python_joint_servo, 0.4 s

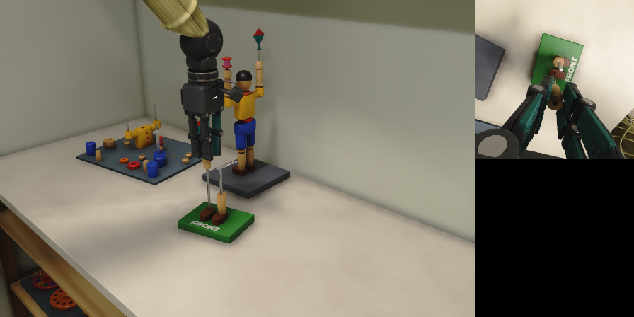R joints 151 17 -19 107 -8 -41 71, 655 -504 188, -1 1 -100, -100 0 1, 18. Torso joints 581. Base. Camera -172 -1106 598, 78 49 -39, 52 -85 -3
arm.servo_j([2.633, 0.304, -0.334, 1.863, -0.134, -0.716, 1.236])
arm.gripper.move(0.018)
torso.move(0.581)
base.move(0.000, 0.000, 0.000)

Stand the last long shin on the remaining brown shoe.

arm.servo_j([2.586, 0.314, -0.328, 1.871, -0.129, -0.661, 1.232])
arm.gripper.move(0.010)
